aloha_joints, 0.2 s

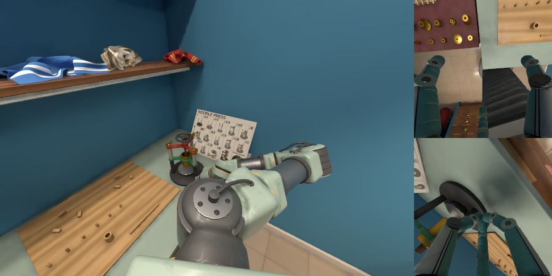R joints 97 145 -129 130 -164 47 103, 115 -605 47, 45 -42 -79, 29 90 -31, 0, tips 0 -8 147, 6 3 147, -7 3 147. L joints 111 9 -89 90 -108 116 -47, 451 -29 325, 0 0 -100, 0 -100 0, 142, tips 0 82 147, 71 -41 147, -71 -41 147. Torso joints 378. Base. Head -84 32. Camera 32 -91 635, 9 -84 -53, -99 -10 0
[1.931, 0.154, -1.552, 1.565, -1.885, 2.017, -0.813, 1.00, 0.000, 0.082, 0.147, 0.071, -0.041, 0.147, -0.071, -0.041, 0.147, 1.686, 2.526, -2.244, 2.269, -2.861, 0.824, 1.804, 0.00, 0.000, -0.008, 0.147, 0.006, 0.003, 0.147, -0.007, 0.003, 0.147, 0.378, 0.000, 0.000, 0.000, -1.466, 0.560]

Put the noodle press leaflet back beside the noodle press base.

[1.931, 0.153, -1.552, 1.563, -1.885, 2.017, -0.814, 1.00, 0.000, 0.082, 0.147, 0.071, -0.041, 0.147, -0.071, -0.041, 0.147, 1.726, 2.457, -2.251, 2.198, -2.837, 0.826, 1.802, 0.00, 0.000, -0.005, 0.145, 0.000, 0.001, 0.144, -0.003, 0.000, 0.144, 0.378, 0.000, 0.000, 0.000, -1.466, 0.560]
